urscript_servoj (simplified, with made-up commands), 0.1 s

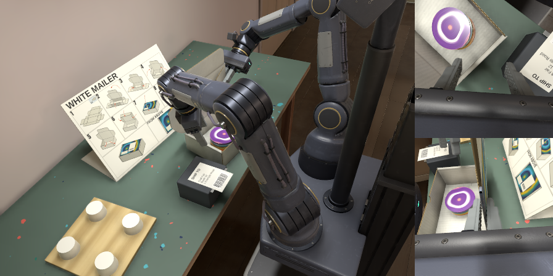R joints 5 16 -13 100 46 75 63, 452 -171 158, 14 86 -50, 99 -16 0, 8. L joints -32 22 -11 94 2 75 51, 399 60 137, -16 -24 -96, -49 86 -13, 67. Torso joints 357. Base. Camera -66 727 872, 41 -61 -68, -87 -49 -9
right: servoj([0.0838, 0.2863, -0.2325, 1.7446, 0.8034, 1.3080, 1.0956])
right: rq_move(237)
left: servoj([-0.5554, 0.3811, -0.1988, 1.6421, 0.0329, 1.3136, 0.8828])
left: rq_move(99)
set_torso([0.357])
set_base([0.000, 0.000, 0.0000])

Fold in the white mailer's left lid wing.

right: servoj([0.0833, 0.2851, -0.2327, 1.7457, 0.8037, 1.3062, 1.0965])
right: rq_move(243)
left: servoj([-0.4932, 0.3580, -0.2363, 1.6361, 0.0912, 1.3405, 0.9218])
left: rq_move(122)
